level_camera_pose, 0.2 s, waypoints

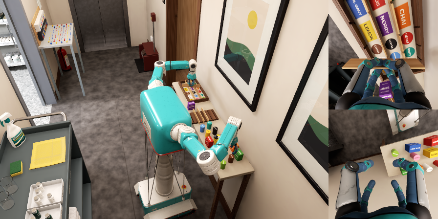R 379 1147 981, 1 100 0, 72 0 70, 59, tips 0 -36 123, 36 0 123, 0 36 123, -36 0 123. L 242 1309 1901, 0 100 -2, 78 1 62, 2, tips 0 7 121, 8 0 122, 0 -8 122, -8 0 122. Base. Camera 2276, 0 65 76, 100 1 0
R595787495501600500572500570059t500500500i500500500m500500500r500500500 L561827725500600498578501562002t500500500i500500500m500500500r500500500 B500500500

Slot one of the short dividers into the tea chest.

R595787495501600500572500569060t500501500 L561828741499600499564501577000t500476480i464500464m500536465r535500466
